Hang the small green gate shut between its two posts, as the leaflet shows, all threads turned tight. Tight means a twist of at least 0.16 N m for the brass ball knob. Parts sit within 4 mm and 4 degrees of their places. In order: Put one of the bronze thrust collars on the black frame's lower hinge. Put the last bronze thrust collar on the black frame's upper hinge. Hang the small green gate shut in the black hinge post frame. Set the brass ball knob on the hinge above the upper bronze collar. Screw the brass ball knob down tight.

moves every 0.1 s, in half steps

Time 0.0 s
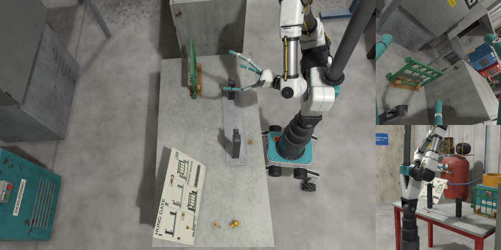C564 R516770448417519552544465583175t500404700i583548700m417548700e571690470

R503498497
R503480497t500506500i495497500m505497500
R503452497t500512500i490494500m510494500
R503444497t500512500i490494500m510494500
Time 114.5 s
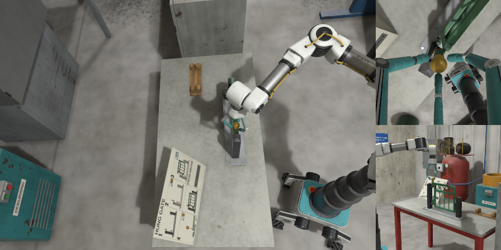C564 R517806394500600500599500511038t500475700i522513699m479513699e597722439

hold
Rt500503500i498499500m501499500
Rt500505500i496498500m503498500
Rt500505500
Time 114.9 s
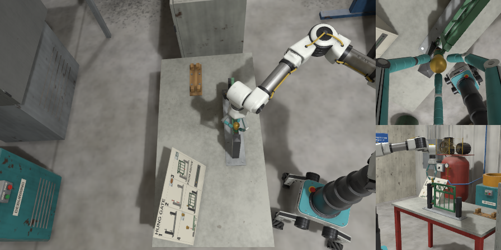C564 R517806394500600500599500511036t500476700i521512699m479512699e597722439

Rt500505500i496498500m503498500
Rt500501500i496497500m503498501
Ri500499500
Rt500507498i493496498m506496498
R501498496t500518494i480489492m518489492
Rt500526490i470483486m528484486
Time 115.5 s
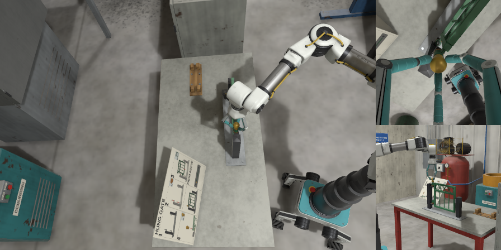C564 R517806394500600500599500511027t500480699i517510699m483510699e597722439

Rt500521493i476486490m523487490
R501496496500508500500
R503494497500544500500t500519494
R503496497500588500500i476485490
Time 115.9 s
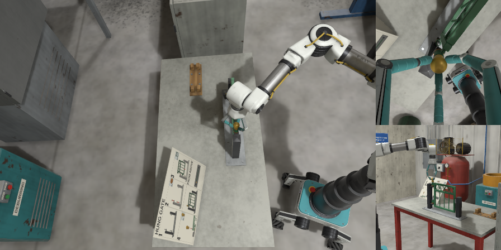C564 R517807394500600500600500509026t500481699i517510699m484510699e597722439

R503496497500620500500e500490497
R503496497500634500500
R503494497500640500500
R503496497500640500500e497488494
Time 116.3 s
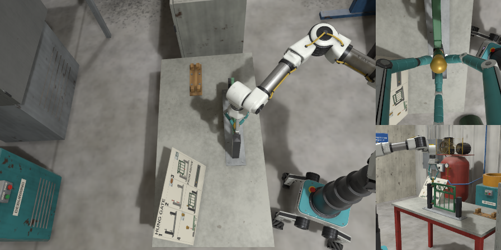C564 R517807394500600500578500438026t500481699i517510699m484510699e597721439

R503496497500640500500t500521493i474486489m523485490
R501494496500640500500t500524492i471484487m526483488e498482493
R503494494500642500500t500519494i476486491m521486491
R503494494501642501500e500478492
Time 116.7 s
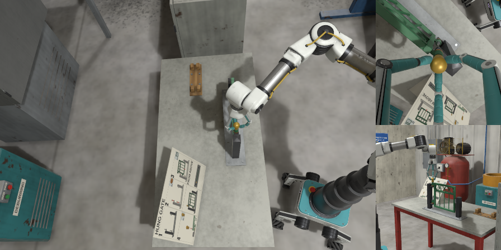C564 R517807395500600500509500400026t500481699i517510699m483510699e597718438

R503494494501640501500
R501494496501640501500t500521493i474486489m523485490e500480492
R501494496499640501500t500519493i476486490m522486490
R501494496499640501500t500522492i473484488m526485488e501478493
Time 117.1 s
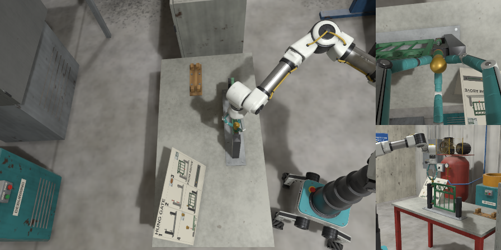C564 R517807395500600501435500424026t500481699i517510699m483509699e597715437

R501494496499640501500t500520493i476486490m523486490
R501494496500640500500t500519494i477486490m522486490
R501494496500640500500t500521493i475485489m524485489e498476487
R501494496500640500500t500523492i472483487m527483487
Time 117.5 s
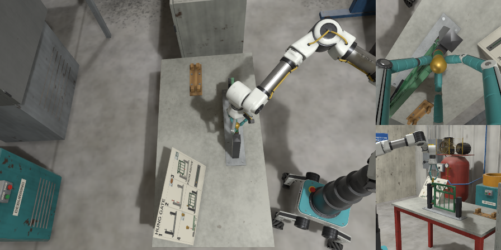C564 R517807395500600500400500494026t500481699i517510699m483510699e597711435

R501494496501642501500t500519494i477486490m522486490
R501494496501642501500t500520493i475485489m524485489e500476486
R501494496500640500500t500519494i477486490m523486490
R501494496500638500500t500520493i475485489m525485489e498472482
